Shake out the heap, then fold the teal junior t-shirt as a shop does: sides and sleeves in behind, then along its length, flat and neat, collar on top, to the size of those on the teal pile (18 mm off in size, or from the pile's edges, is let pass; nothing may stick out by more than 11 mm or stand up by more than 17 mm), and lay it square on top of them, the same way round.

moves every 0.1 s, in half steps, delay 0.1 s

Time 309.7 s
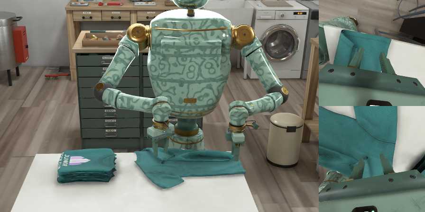C523 R501740682500600501418501443043e440682719 L583745685500600501502501400044e636690735

R472516447 L512510468
R474516456498504499503 L511510472500498500503
R480516464500504500500 L510510476
R485516471 L507510481
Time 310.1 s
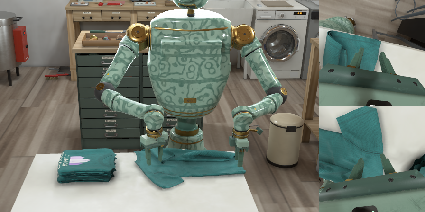C523 R495744671500600501416501446046e441682718 L586747677500600501504501400044e634690732

R489516481 L505512489
R493518488498502499500 L502512492498498499500
R497520495 L501512496
R500520500 L500512500
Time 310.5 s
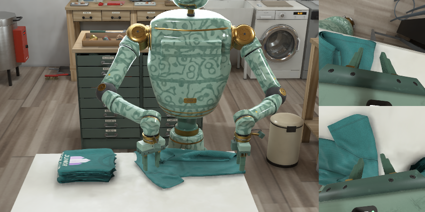C523 R492748666500600501415501447046e443682717 L587750674500600500505500400047e633690731

R501520502 L499512502
R499520502 L501512502
R500522500 L502514501
R500522500 L500514500
